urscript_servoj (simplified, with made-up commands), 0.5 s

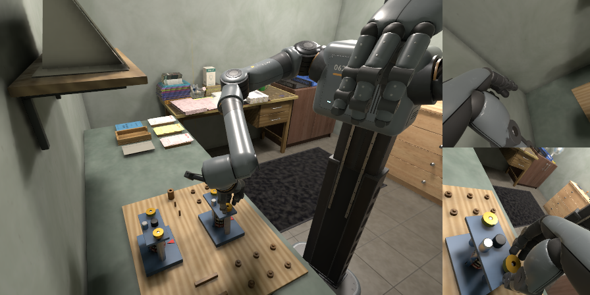R joints 70 34 -82 75 100 -104 -148, 521 -141 151, 1 0 -100, -92 -40 -1, 29, tips 17 23 123, 25 67 124, 6 70 125, -13 40 67. L joints 153 73 -131 112 107 -57 56, 580 179 586, 0 0 -100, -100 -1 0, 96, tips 17 13 122, 29 -106 123, 6 -107 125, -18 -107 121. Torso joints 828. Base. Camera 917 281 674, -57 -66 -48, -76 65 1
right: servoj([1.2256, 0.5927, -1.4356, 1.3175, 1.7451, -1.8131, -2.5813])
right: rq_move(177)
right: set_thumb([0.017, 0.023, 0.123])
right: set_index([0.025, 0.067, 0.124])
right: set_middle([0.006, 0.070, 0.125])
right: set_ring([-0.013, 0.040, 0.067])
left: servoj([2.6758, 1.2789, -2.2834, 1.9576, 1.8596, -0.9978, 0.9734])
left: rq_move(0)
left: set_thumb([0.017, 0.013, 0.122])
left: set_index([0.029, -0.106, 0.123])
left: set_middle([0.006, -0.107, 0.125])
left: set_ring([-0.018, -0.107, 0.121])
set_torso([0.828])
set_base([0.000, 0.000, 0.0000])

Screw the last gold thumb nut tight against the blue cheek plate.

right: servoj([1.2169, 0.5910, -1.4248, 1.2994, 1.7554, -1.8051, -2.5538])
right: rq_move(231)
right: set_thumb([0.017, 0.029, 0.124])
right: set_index([0.026, 0.068, 0.125])
right: set_middle([0.006, 0.064, 0.125])
left: servoj([2.6757, 1.2777, -2.2830, 1.9571, 1.8599, -0.9979, 0.9738])
set_base([0.000, 0.000, 0.0003])
